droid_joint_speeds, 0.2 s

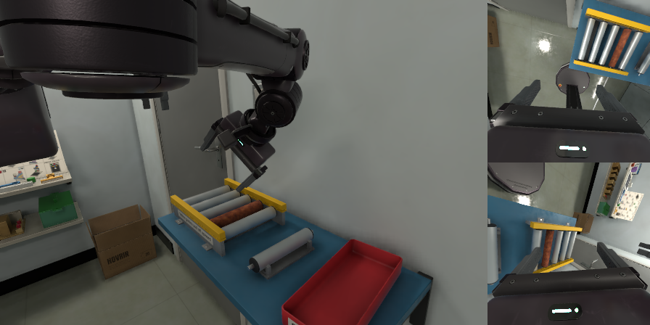R joints 34 85 -38 111 -67 39 107, 395 -257 244, -2 74 -67, -22 65 73, 110. L joints 130 29 -109 108 -81 34 166, 433 96 364, 0 0 -100, 0 -100 0, 110. Torso joints 870. Base. Camera 45 -689 423, 66 69 -30, 71 -70 -7

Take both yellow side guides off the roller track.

[0.87, -0.61, -1.03, -0.21, 0.00, -0.36, -0.46, 0.00, 0.01, 0.00, 0.00, 0.00, 0.00, 0.01, 0.00, 0.00, -0.003, 0.000, 0.000, 0.00]
